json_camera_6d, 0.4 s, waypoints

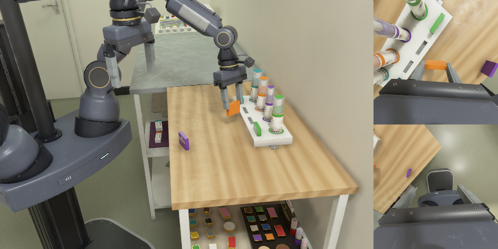R -128 -122 769, 5 88 48, -59 41 -69, 110. L 160 -74 1093, 15 93 34, -80 32 -51, 53. Base. Camera 564, -5 -88 -48
{"right": {"position": [-0.128, -0.122, 0.769], "rotation": [0.806, 0.247, -0.538, -0.589, 0.413, -0.694], "gripper": 0.110}, "left": {"position": [0.160, -0.074, 1.093], "rotation": [0.580, 0.195, -0.791, -0.800, 0.321, -0.508], "gripper": 0.053}, "base": [0.000, 0.000, 0.000]}

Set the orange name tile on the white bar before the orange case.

{"right": {"position": [-0.128, -0.122, 0.769], "rotation": [0.806, 0.247, -0.537, -0.589, 0.413, -0.695], "gripper": 0.110}, "left": {"position": [0.204, -0.106, 1.149], "rotation": [0.962, -0.129, -0.240, -0.150, 0.482, -0.863], "gripper": 0.043}, "base": [0.000, 0.000, 0.000]}
